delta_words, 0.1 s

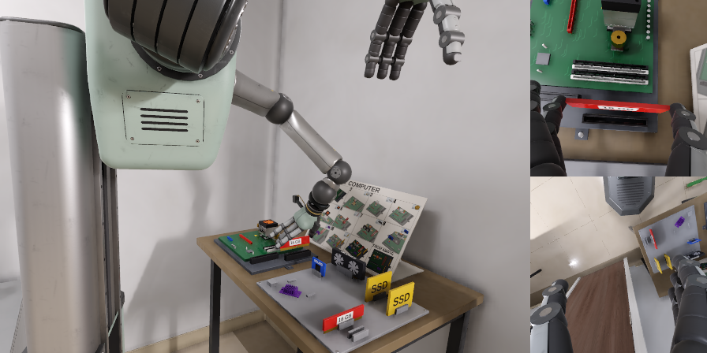R 203 -92 468, 0 100 0, -20 0 98, 126, tips 0 -75 145, 23 74 147, 0 74 147, -23 74 147. L 130 410 1073, -29 84 46, 85 0 53, 126, tips 0 75 145, 23 -95 135, 0 -73 147, -23 -94 135. Base. Camera 482, 1 18 98, 100 -5 0

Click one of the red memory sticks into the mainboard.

R right 0 L left 13 away 10 tipaway 2 tipleft 1 close 10t500498501i500500500m500503501r500500500
